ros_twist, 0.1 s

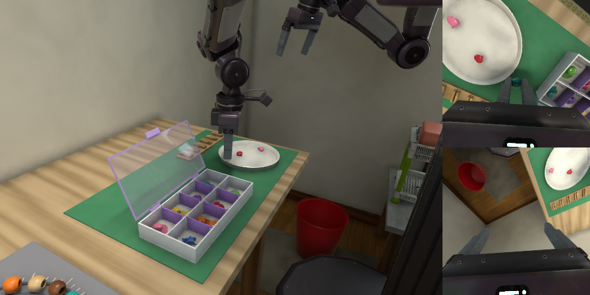R 377 -73 1066, 26 -4 -96, 25 97 2, 110. L 373 259 838, 0 -1 -100, -55 83 -1, 19. Camera -19 819 1169, 54 -73 -42, -79 -61 3

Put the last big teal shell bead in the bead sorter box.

right_twist: {linear: {x: 0.000, y: 0.000, z: 0.000}, angular: {x: 0.00, y: 0.00, z: 0.00}}
right_gripper: {position: 0.110}
left_twist: {linear: {x: -0.059, y: 0.135, z: 0.033}, angular: {x: 0.00, y: -0.01, z: -0.65}}
left_gripper: {position: 0.000}
